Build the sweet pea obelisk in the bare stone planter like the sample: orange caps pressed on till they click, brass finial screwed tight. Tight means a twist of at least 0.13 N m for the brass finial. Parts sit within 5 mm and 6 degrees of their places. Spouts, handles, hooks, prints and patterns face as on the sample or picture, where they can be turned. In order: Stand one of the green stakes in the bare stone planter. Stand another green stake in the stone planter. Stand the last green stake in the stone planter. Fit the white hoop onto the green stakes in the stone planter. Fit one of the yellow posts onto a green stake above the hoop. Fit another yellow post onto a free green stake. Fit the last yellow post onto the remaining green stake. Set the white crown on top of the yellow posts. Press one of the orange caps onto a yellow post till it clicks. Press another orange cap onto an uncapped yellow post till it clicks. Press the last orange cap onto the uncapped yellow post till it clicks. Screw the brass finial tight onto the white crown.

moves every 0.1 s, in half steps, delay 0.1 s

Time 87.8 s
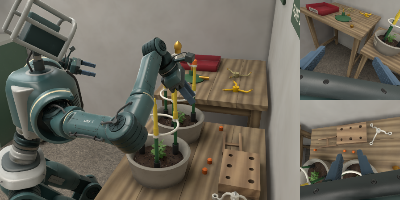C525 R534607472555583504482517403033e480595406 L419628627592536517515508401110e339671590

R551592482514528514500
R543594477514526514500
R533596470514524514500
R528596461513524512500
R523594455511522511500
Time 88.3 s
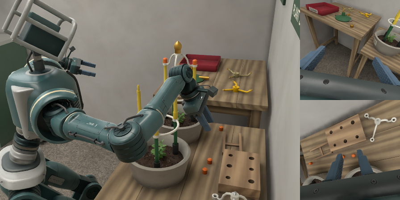C525 R546632465544590504457525413033e479602404 L419628627592536517515508401110e339671590

R518590448511520511500
R514588443510518509500
R512584437507514508500
R509576434505510507500
R508568437504508505500
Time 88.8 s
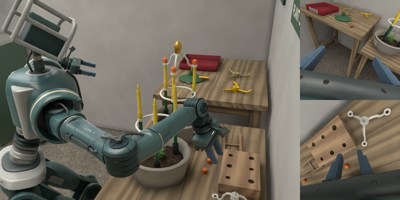C525 R551656450536593504441527424033e474608398 L419628627592536517515508401110e339671591

R506554448
R505538462
R500518478
hold
R500500500
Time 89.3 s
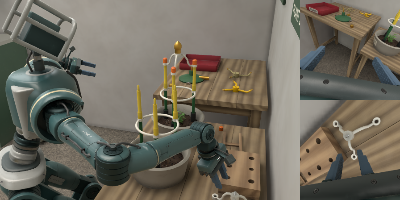C525 R552666440535593505438527426033e470610395 L419627627592536517515508401110e339671591

hold
R503504501500502500496
R509522501
R516542502503500501494
R521556505e522506517
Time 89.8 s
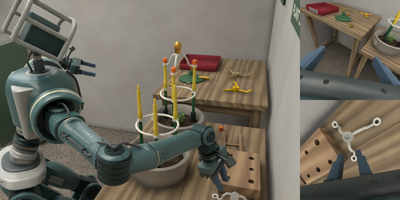C525 R554671440535594505438527427023e472611397 L419628627592536517515508401110e339671590

R523558504501500502496e523508521
R520548503500500500500e517508517
R513540501
R507522502
hold
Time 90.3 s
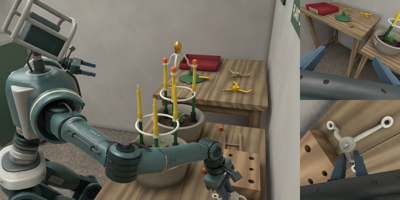C525 R558682441534594506437527427019e476612401 L419627627592536517515508401110e339671590

hold
R499498498500500500481
R500500500
hold
hold
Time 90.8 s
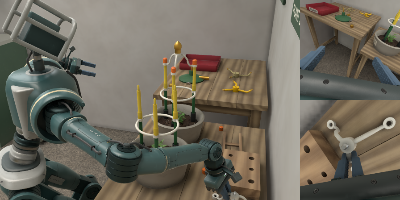C525 R558682441534594506437527427008e476613401 L419628627592536517515508401110e339671590

hold
hold
R498474501
R497446503
R489416511
R478404521500498500500
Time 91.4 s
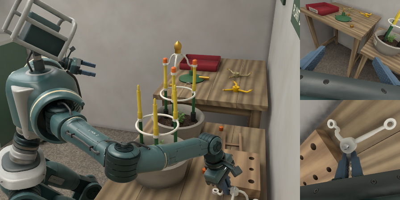C525 R557672442534594506438528427008e475611399 L419628627592536517515508401110e339671590

R468398529500496500500
R463400538500494500500
R460404541500494500500
R458406546500492500500
R455408550500492500500
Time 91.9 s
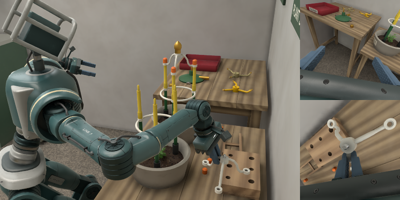C525 R547646452535594508442528424008e473606398 L419628627592536517515508401110e339671590

R456408551500490500500e511474513
R456410551500490500500e515468518
R456410553500490500500
R454412554500490500500
R454412554500490500500
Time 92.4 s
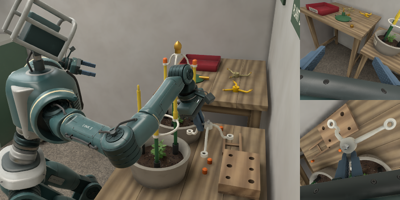C525 R534622466534593511449528419008e477599402 L419628627592536517515508401110e339671590

R457412555500488500500
R458412557500488500500
R456414558501490502500
R453414557501492502500e518446547
R449418558500492500500e506432543
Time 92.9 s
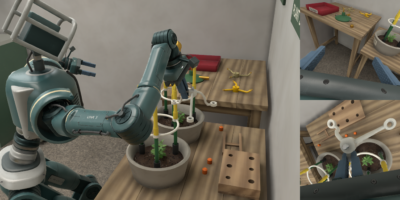C525 R524601479532594513456527414008e483591411 L419628627592536517515508401110e339671590

R445422558499490498500e491422538
R435436555500492500500e482424531
R425452550500494500500e476434522
R416476543e477448513
R411494536500496500500e482466509
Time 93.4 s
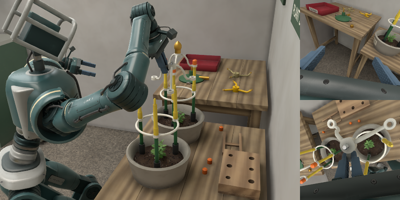C525 R504583494533593515462527411008e479569421 L419628627592536517515508401110e339671590

R425504527
R445506519
R471504509
hold
hold
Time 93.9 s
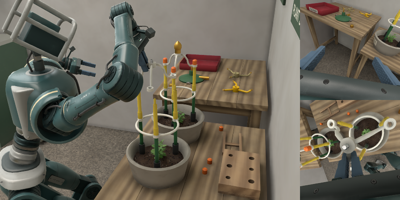C525 R491584498532594515463527411008e478566423 L419628627592536517515508401110e339671591

hold
R507506495501496502500
R511512489501494502500
R512518487501494502500
R509522490498492501500
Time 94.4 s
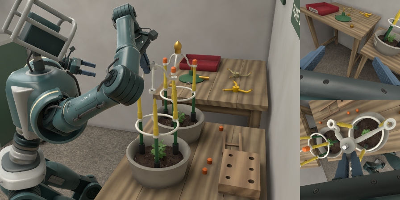C525 R493587497530594517466527410008e478569420 L419627627592536517515508401110e339671591

R504524494
R502522499
R500520500
R500522500
R500528500
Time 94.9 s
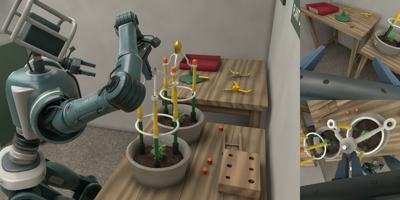C525 R494593496530594517468526409008e479572418 L419628627592536517515508401110e339671591

R500528500
R500516500
hold
R500502500
hold
R500502500500500500510
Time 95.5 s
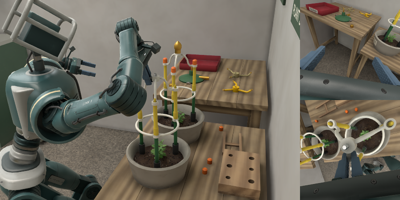C525 R494596496530594517468526409008e479574418 L419628627592536517515508401110e339671591

R500502500500500500509
hold
hold
R499496498500500500508
R494480496500494500500
R490462491499488498522
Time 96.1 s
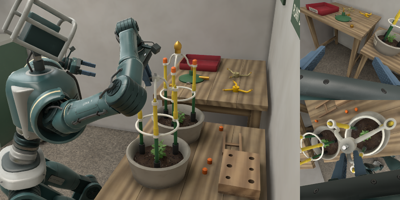C525 R494596496530594517468526409019e479574418 L419628627592536517515508401110e339671591

R492448486499480496500
R498444479499476496512
R513448472499474496500e487498483
R525456465499472496500
R538466460498470494500
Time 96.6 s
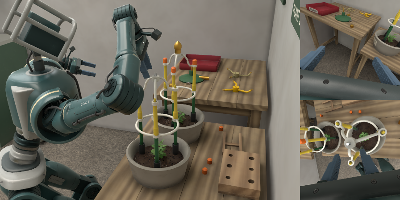C525 R494583490528593522489526404046e477572415 L419628627592536517515508401110e339671591

R551478459498470494500
R561490459498468494500
R570500460498464494500
R575514467497462493500
R575526473497464493500
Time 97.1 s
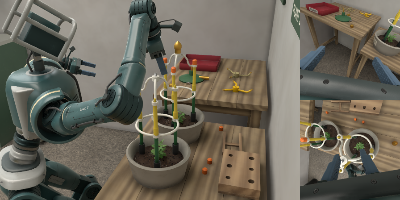C525 R509579480525592529519525405046e478579411 L419628627592536517515508401110e339671591

R573538483497464493500
R568546489498462494500
R561556496498462494500
R555564503497462493500e507522497
R547570505497464493500
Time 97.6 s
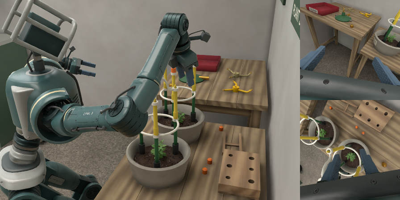C525 R526589476519592535549522415046e480585410 L419628627592536517515508401110e339671591

R540574508497464493500
R534578510498462494500
R530578510498462494500
R525580510498462494500
R523582510497462493500
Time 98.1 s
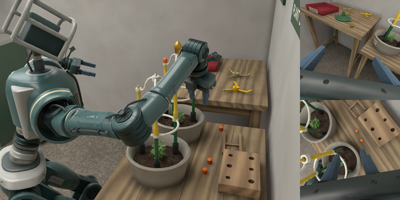C525 R537611479511592538578516439046e483594411 L419628627592536517515508401110e339671590

R521582509497464493500
R516584509498464494500
R514584508498462494500
R513584506498462494500
R512584504498464494500e507522508
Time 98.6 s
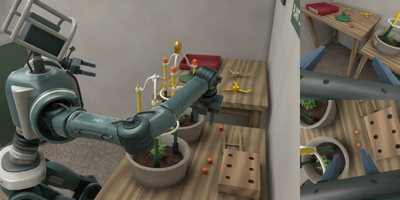C525 R542634481503592539595510469046e486601413 L419628627592536517515508401110e339671590

R512584504498464494500e509520512
R511584502498462494500e510520515
R510586503498462494500
R508586499498464494500
R508584499500464494500
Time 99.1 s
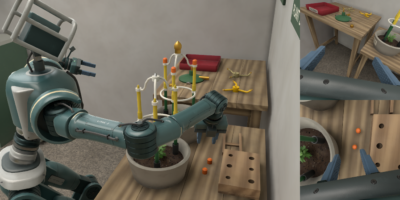C525 R545656482495593537600505503046e489608417 L419628627592536517515508401110e339671591

R507578497498466494500
R506568500498470494500
R504552499499476496500
R504538499499484496500
R504520499499492498500
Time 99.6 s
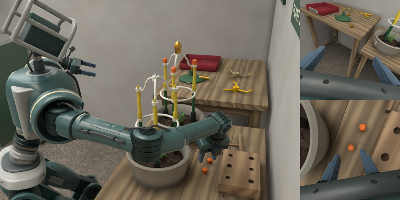C525 R547674482489594533596501529046e491614422 L419628627592536517515508401110e339671591

hold
R500500500
hold
R498502501500500500495
R498518507
R496536512499500498491
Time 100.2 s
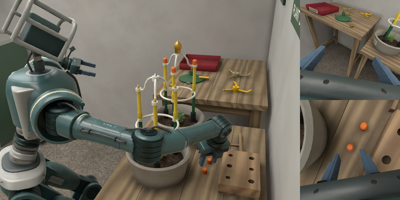C525 R547676482489594533595500531041e492615423 L419628627592536517515508401110e339671591

R494548517
R494548517500500500497
R495542515
R498532511
R498518505
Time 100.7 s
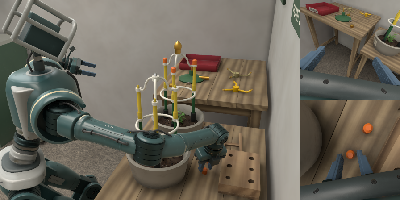C525 R546687486489594533595500531032e492619425 L419628627592536517515508401110e339671591

R499506503
hold
R500500500500500500468
R500500500
hold
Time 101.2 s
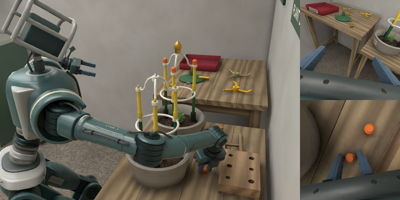C525 R546690486489594533595500531023e492620426 L419628627592536517515508401110e339671591

hold
hold
hold
R500478500500504500500
R503452501500512500500
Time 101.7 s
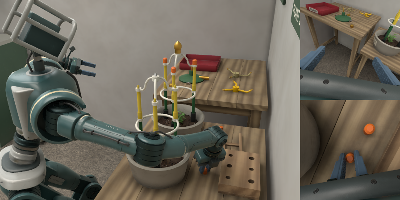C525 R546688487489594533595500530020e492620426 L419628627592536517515508401110e339671591

R504426500500522500500
R502412499500530500500
R503404497500534500500e489454472
R503402497500536500500
R501402497500536500500
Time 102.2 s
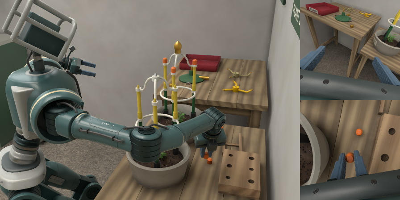C525 R546668486498594534600500507020e490612420 L419627627592536517515508401110e339671591

R499402496500536500500
R494402496500538500500
R492404495500538500500
R487404499500536500500
R483404500500536500500
